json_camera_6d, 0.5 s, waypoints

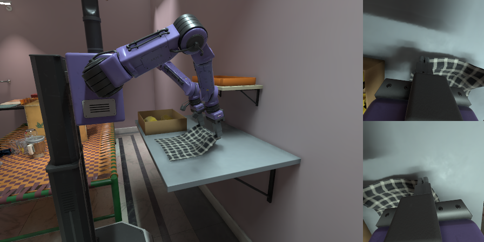R 183 61 952, 28 89 35, 34 24 -91, 2. L 116 13 1136, 29 90 34, 35 23 -91, 2. Base. Camera 1191, -1 -97 -26
{"right": {"position": [0.183, 0.061, 0.952], "rotation": [0.895, -0.377, 0.238, 0.343, 0.241, -0.908], "gripper": 0.002}, "left": {"position": [0.116, 0.013, 1.136], "rotation": [0.893, -0.377, 0.245, 0.348, 0.233, -0.908], "gripper": 0.002}, "base": [0.000, 0.000, 0.000]}

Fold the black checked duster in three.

{"right": {"position": [0.214, -0.003, 0.949], "rotation": [0.745, -0.659, 0.108, 0.342, 0.237, -0.909], "gripper": 0.001}, "left": {"position": [0.145, -0.051, 1.133], "rotation": [0.751, -0.651, 0.109, 0.337, 0.236, -0.911], "gripper": 0.000}, "base": [0.000, 0.000, 0.000]}
